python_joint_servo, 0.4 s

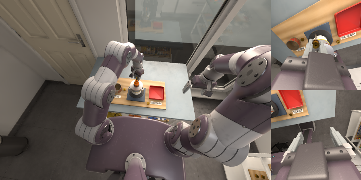R joints 21 -3 20 117 0 47 -21, 332 -295 363, 0 0 -100, 0 -100 0, 94. L joints -17 43 20 77 0 40 -16, 513 53 196, 1 0 -100, -55 -83 -1, 24. Torso joints 842. Base. Head 7 60. Camera 9 7 881, 49 6 -87, 12 -99 0
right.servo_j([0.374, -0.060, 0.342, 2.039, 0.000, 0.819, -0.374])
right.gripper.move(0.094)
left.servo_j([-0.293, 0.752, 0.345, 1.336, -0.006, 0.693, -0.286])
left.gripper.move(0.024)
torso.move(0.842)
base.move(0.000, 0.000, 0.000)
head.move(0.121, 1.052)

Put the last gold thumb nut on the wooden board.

right.servo_j([0.374, -0.061, 0.342, 2.041, 0.000, 0.819, -0.375])
left.servo_j([-0.292, 0.749, 0.350, 1.334, -0.001, 0.699, 0.693])
left.gripper.move(0.000)
